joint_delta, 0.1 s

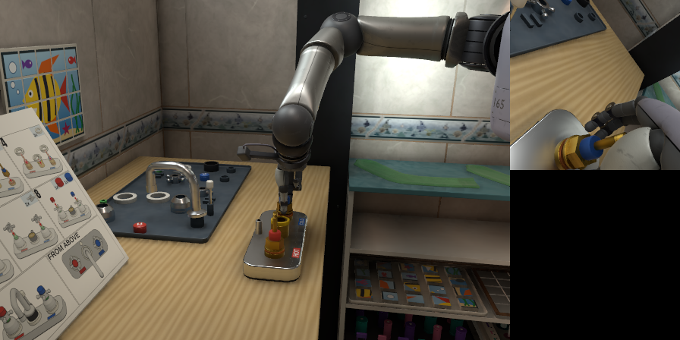R joints 96 31 58 96 84 96 -12, 455 -164 59, 1 1 -100, -23 -97 -1, 42, tips 13 11 104, 20 67 105, 5 65 105, -8 34 51. Torso joints 824. Base. Camera 623 706 396, -12 -95 -29, -99 12 1

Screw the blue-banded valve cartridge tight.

R559553424670287398286500t499500500i500501500m500501500r500500503 T501 B500500500
